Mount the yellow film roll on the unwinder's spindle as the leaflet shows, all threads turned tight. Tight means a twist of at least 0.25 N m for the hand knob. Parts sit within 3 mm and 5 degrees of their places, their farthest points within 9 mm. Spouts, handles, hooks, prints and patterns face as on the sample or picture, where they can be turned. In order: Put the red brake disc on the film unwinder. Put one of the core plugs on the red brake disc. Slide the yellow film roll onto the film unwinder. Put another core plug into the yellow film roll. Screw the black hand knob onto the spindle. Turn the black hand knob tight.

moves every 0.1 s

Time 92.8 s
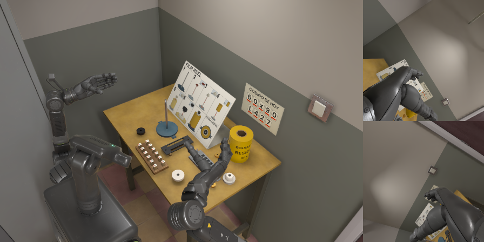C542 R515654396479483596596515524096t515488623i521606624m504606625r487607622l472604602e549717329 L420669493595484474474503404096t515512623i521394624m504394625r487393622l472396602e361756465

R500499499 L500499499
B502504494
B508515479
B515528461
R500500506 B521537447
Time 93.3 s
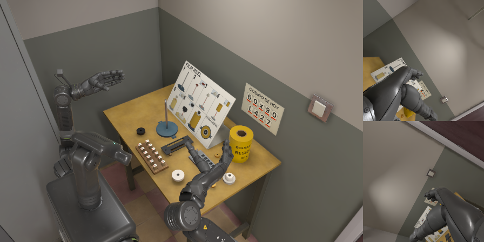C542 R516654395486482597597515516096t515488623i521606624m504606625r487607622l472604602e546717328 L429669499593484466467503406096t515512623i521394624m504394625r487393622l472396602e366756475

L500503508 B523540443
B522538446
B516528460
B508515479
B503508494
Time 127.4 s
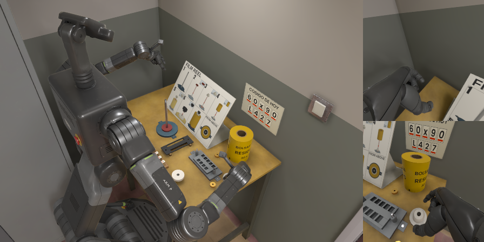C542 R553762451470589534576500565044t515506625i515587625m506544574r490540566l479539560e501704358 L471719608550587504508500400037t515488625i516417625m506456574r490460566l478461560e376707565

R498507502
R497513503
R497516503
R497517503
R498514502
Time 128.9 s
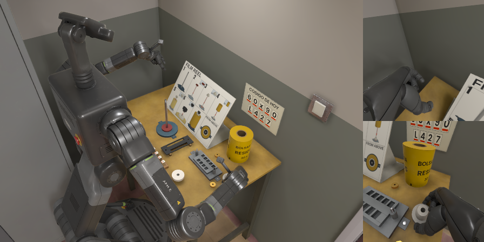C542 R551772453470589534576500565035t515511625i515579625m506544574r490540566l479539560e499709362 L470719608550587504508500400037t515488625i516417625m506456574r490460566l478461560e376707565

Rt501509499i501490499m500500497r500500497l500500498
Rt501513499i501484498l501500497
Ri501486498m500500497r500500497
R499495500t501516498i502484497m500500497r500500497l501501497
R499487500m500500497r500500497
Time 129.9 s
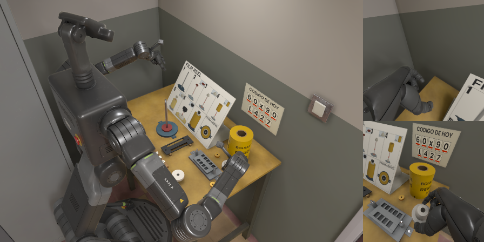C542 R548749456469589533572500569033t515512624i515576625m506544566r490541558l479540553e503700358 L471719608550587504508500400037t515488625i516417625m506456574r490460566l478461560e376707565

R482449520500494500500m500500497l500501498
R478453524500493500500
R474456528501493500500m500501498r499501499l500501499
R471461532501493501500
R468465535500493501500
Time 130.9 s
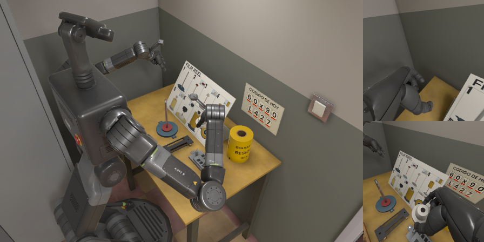C542 R517715490461589524552499585033t515512624i515576625m506545563r490543556l478541551e517705383 L471719608550587504508500400037t515488625i516417625m506456574r490460566l478461560e376707565

R462488541500493501500
R462490542500493500500
R462493541500493500500
R461496542501493500500
R461498542501494500500
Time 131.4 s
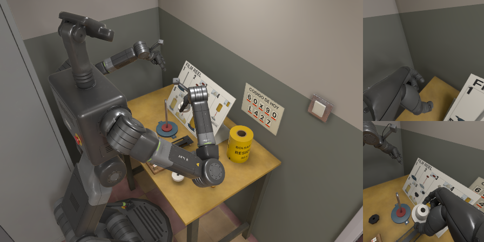C542 R498712512458589519541500591033t515512624i515576625m506545563r490543556l478541551e520709410 L471719609550587504508500400037t515488625i516417625m506456574r490460566l478461560e376707565

R461500541501495500500
R461502540500495500500
R463505538500495500500
R467508534501496500500
R475509526501498500500
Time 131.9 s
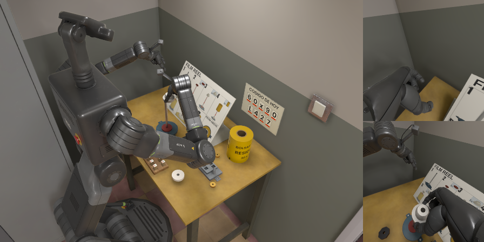C542 R481714530457589515533500594033t515512624i515576625m506545563r490543556l478541551e513711434 L470719609550587504508500400037t515488625i516417625m506456574r490460566l478461560e376707565

R484508515
R492505506
R497503501
R500501499
hold
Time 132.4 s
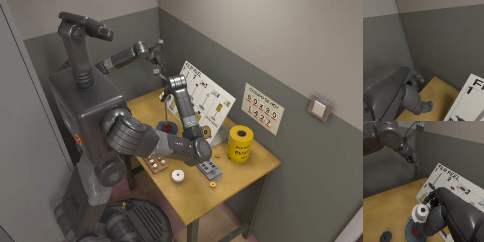C542 R476717535457589515533500594033t515512624i515576625m506545563r490543556l478541551e510712438 L470719609550587504508500400037t515488625i516417625m506456574r490460566l478461560e376707565

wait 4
R500499497
hold
R500499497
hold
hold
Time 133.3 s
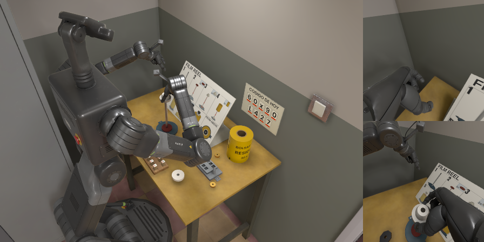C542 R476718535457589515533500594033t515512624i515576625m506545563r490543556l478541551e511712437 L470719609550587504508500400037t515488625i516417625m506456574r490460566l478461560e376707565

hold
R500499499
R500500500
R499501501
R499502500
R500503499
R500504498
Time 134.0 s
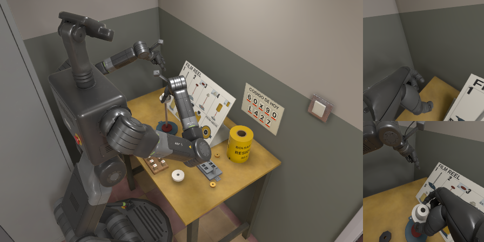C542 R476719535457589515533500594033t515512624i515576625m506545563r490543556l478541551e510713437 L470719609550587504508500400037t515488625i516417625m506456574r490460566l478461560e376707565

R500504498
R500504499
R500505499
R500505499
R500503498
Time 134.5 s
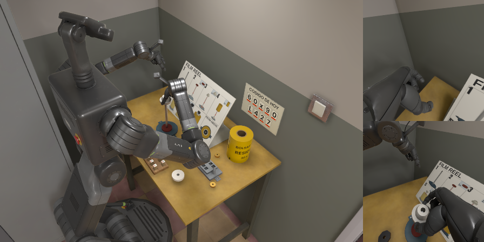C542 R476722535457589515533500594033t515512624i515576625m506545563r490543556l478541551e509714436 L470719609550587504508500400037t515488625i516417625m506456574r490460566l478461560e376707565

hold
hold
hold
R500504499
R500511499
R500523498
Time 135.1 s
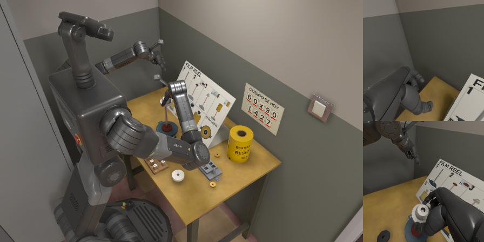C542 R476725536457589515533500594033t515512624i515576625m506545563r490543556l478541551e509715435 L470719609550587504508500400037t515488625i516417625m506456574r490460566l478461560e376707565

R499532498
R499541498
R500546498
R500547498
R499548498
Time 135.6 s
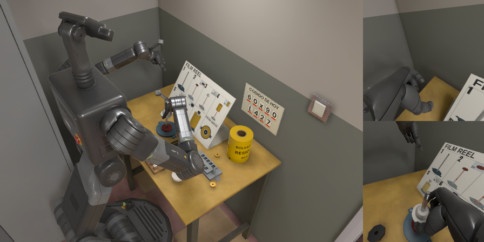C542 R476745535457589515533500594033t515513624i515577625m506545563r490543556l478541551e504722429 L470719609550587504508500400037t515488625i516417625m506456574r490460566l478461560e376707565

R500546498
R500542498
R500534498
R500524498
R500514499
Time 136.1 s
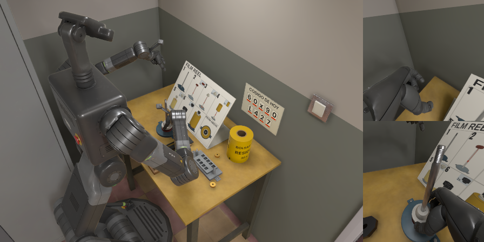C542 R476765535457589515533500594033t515513624i515577625m506545563r490543556l478541551e498727426 L470719609550587504508500400037t515488625i516417625m506456574r490460566l478461560e376707565

R500506499
hold
hold
Rt502511499i501488498
Rt500504500i500496500
Rt500499500i500501500
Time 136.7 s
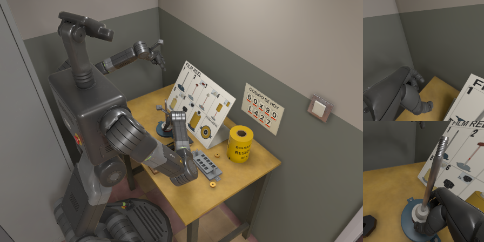C542 R476767535457589515533500594034t515512624i515578625m506545563r490543556l478541551e498727426 L470719609550587504508500400037t515488625i516417625m506456574r490460566l478461560e376707565

R500496498i500501500
R504491496t500498500i500502500
R511485494t500498500i500502500e512493496
R521477488501501502500t500494500i500506500m500500502r500499501l500499501
R528471483503503505500t500495500i500507500m500499506r500500503l501498503
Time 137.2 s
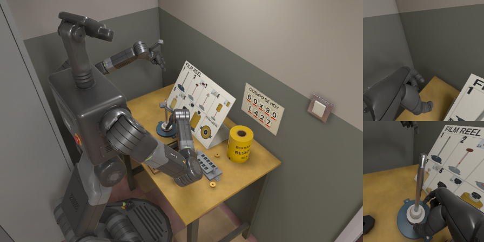C542 R482760532456588517534499594041t515508624i515583626m506545564r490543556l478541552e502725424 L470719609550587504508500400037t515488625i516417625m506456574r490460566l478461560e376707565

R534467479504504506500t500497500m500498507r500499504l500498505
R538467476505505507500m500499507r500498507l500499503
R539468474505505508500m500500506l500500502
R540470473506506509500r500500503l501500502
R540473473506506509500r500500502
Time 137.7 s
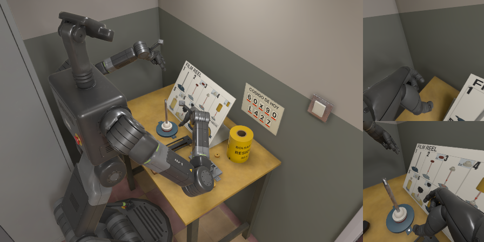C542 R501743521447579529543496590044t515506624i515587625m506544573r490541564l479539556e511719408 L470719609550587504508500400037t515488625i516417625m506456574r490460566l478461560e376707565

R541476473506506509500m500500501r500500502
R541477472507506510500l500500502
R541479471507507510500r500499501
R541481471506507510500r500499501l500500502
R542483471506507510500
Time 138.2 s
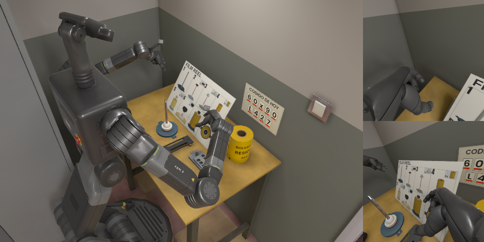C542 R522732507439565544555495584044t515506624i515587625m506543574r490540566l479539559e514714393 L470719609550587504508500400037t515488625i516417625m506456574r490460566l478461560e376707565

R543485472507507510500
R543487471507507510500
R543489471507507510500
R543491470507506510500
R544493470506506509500
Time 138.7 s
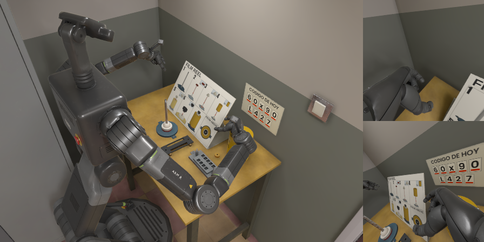C542 R545726493435548559565495576044t515506624i515587625m506543574r490540566l479539559e513712385 L471719608550587504508500400037t515488625i516417625m506456574r490460566l478461560e376707565

R544496471506506509500
R545499471506507509500
R546503471506506508500
R546508472505505507500e509494514
R544513474505505507500
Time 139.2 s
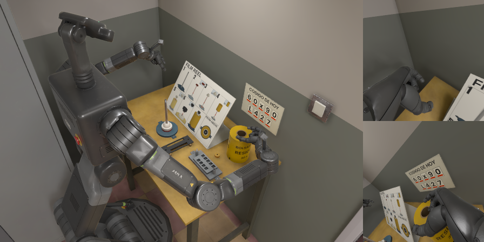C542 R569727479436532570573498568044t515506624i515587625m506543574r490540566l479539559e515711389 L471719608550587504508500400037t515488625i516417625m506456574r490460566l478461560e376707565

R537520480504505506500
R527525488503503505500
R513521497501502502500
R501513503
R497507503
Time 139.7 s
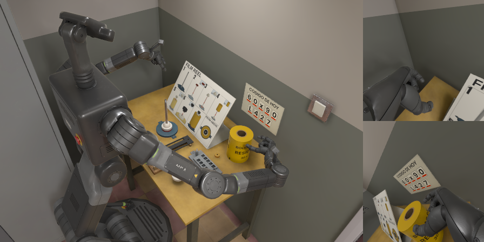C542 R578737476437526573576500565044t515506624i515587625m506543574r490540566l479539559e519709400 L471719609550587504508500400037t515488625i516417625m506456574r490460566l478461560e376707565

R497503502
hold
R499500500
hold
hold
hold
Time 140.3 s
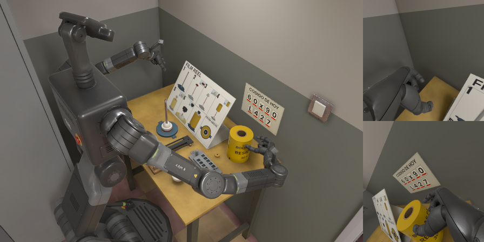C542 R578738476437526573576500565044t515506624i515587625m506543574r490540566l479539559e519710401 L471719608550587504508500400037t515488625i516417625m506456574r490460566l478461560e376707565

hold
hold
R498499500
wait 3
Rt500499500i500503499m500500501
Rt500489500i501514497m499504512r500500505l500500502
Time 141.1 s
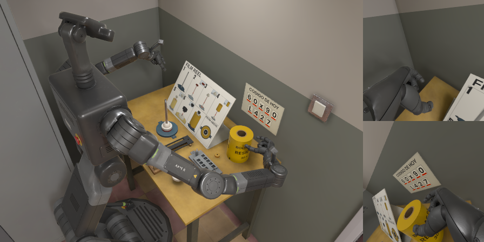C542 R577738476437526573576500565045t515506624i515588625m506543575r490540566l479539559e518710400 L471719608550587504508500400037t515488625i516417625m506456574r490460566l478461560e376707565

Rt497473495i503524493m498527535r498508526l501498514
Rt498466488i505532487m498565538r496543547l497519540
Rt501471484i505529486m499579521r497582535l492561539
Rt501482486i504520488m500558501r499577513l488584510
Rl493564488
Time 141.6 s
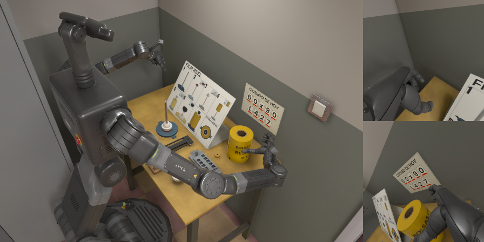C542 R577738476437526573576500565096t515466609i521628609m504623612r487618611l469608599e518710400 L471719608550587504508500400037t515488625i516417625m506456574r490460566l478461560e376707565

Rt500497496m500510495r501515493l499529483
Rr500509495l501509491
R498499502t501504504i500495504m500498503r500500502l502500500
R495501505m500496504
R490505510i500495504
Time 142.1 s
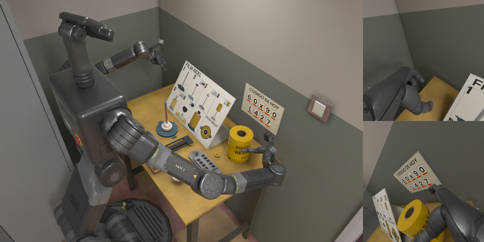C542 R576738478437526573576500565096t515468610i521626610m504626612r488625609l471620589e518710400 L471719608550587504508500400037t515488625i516417625m506456574r490460566l478461560e376707565

R485508516t500502502i499500500m499500500r500498502
R482510520t500504502i500498501m500499500
R482509520t500500501i500499501m500498501
R484507517t500503503i500496504m500496504r500495504l501498503
R487505514t500502502m500496504
